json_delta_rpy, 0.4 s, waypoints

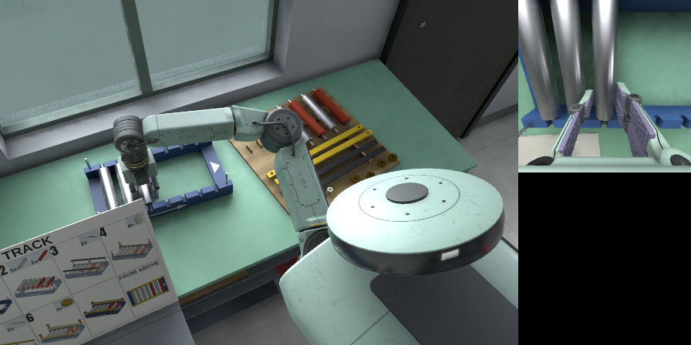R 715 211 50, 0 0 -100, -25 -97 0, 35. Base. Camera 34 403 1083, 44 -39 -81, -60 -79 5

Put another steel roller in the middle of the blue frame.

{"arm": {"position": {"x": 0.2, "y": -0.8, "z": 19.5}, "rotation": {"roll": 0.0, "pitch": -0.1, "yaw": 0.0}}, "base": {"forward": -0.3, "left": -0.2, "turn_left": 0.0}}
